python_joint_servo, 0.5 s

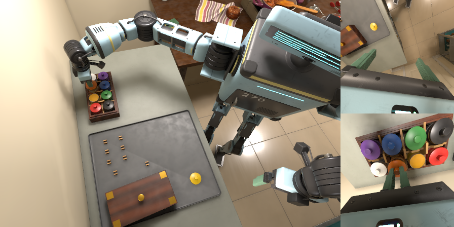R joints 118 104 -102 67 -91 87 -162, 220 -789 109, 0 0 -100, 81 58 0, 14. L joints 125 10 -76 76 -77 110 -109, 480 21 356, 0 -1 -100, 0 100 -1, 110. Torso joints 471. Base. Camera 657 -293 946, -45 -8 -89, -32 94 8
right.servo_j([2.056, 1.808, -1.783, 1.165, -1.590, 1.511, -2.828])
right.gripper.move(0.014)
left.servo_j([2.174, 0.175, -1.321, 1.329, -1.352, 1.916, -1.910])
left.gripper.move(0.110)
torso.move(0.471)
base.move(0.000, 0.000, 0.000)

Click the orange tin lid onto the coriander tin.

right.servo_j([2.030, 1.798, -1.853, 1.156, -1.544, 1.426, -2.830])
right.gripper.move(0.000)
left.servo_j([2.174, 0.173, -1.321, 1.327, -1.353, 1.916, -1.911])
